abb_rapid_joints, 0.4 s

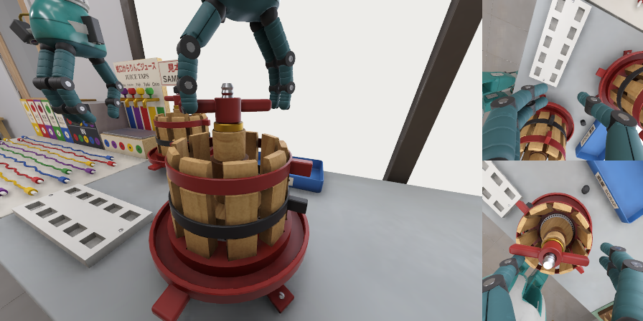R joints 134 14 -99 73 131 -74 107, 385 156 241, 0 0 -100, 86 -52 0, 116, tips 0 -67 145, 12 65 147, -12 65 147. L joints 78 112 -64 123 -71 84 57, 322 414 218, 0 -1 -100, 90 44 0, 45, tips 0 31 145, 12 -30 147, -12 -31 147. Torso joints 477. Base. Head 30 23. Camera 189 46 248, 80 46 -38, 49 -87 0
T_ROB_R: MoveAbsJ [134.4,13.5,-99.3,72.7,130.7,-74.2,107.0], vmax, fine, tool0;
T_ROB_R: g_MoveTo 115.6;
T_ROB_R: Set_thumb [0.0,-67.4,144.9];
T_ROB_R: Set_index [11.5,65.2,146.9];
T_ROB_R: Set_middle [-11.5,65.4,146.9];
T_ROB_L: MoveAbsJ [78.5,111.9,-64.4,122.5,-70.9,84.4,56.7], vmax, fine, tool0;
T_ROB_L: g_MoveTo 44.9;
T_ROB_L: Set_thumb [0.0,31.4,145.1];
T_ROB_L: Set_index [11.5,-30.5,146.7];
T_ROB_L: Set_middle [-11.5,-30.6,146.6];
Set_torso [477.5];
Set_base [0.0,0.0,0.0];
Set_head [29.5,22.5];

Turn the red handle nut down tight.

T_ROB_R: MoveAbsJ [134.0,11.5,-98.9,69.2,130.8,-75.5,106.1], vmax, fine, tool0;
T_ROB_R: g_MoveTo 114.6;
T_ROB_R: Set_thumb [0.0,-66.3,145.9];
T_ROB_L: Set_thumb [0.0,31.5,145.0];
T_ROB_L: Set_index [11.5,-30.6,146.6];
T_ROB_L: Set_middle [-11.5,-30.7,146.6];
Set_head [29.6,22.5];
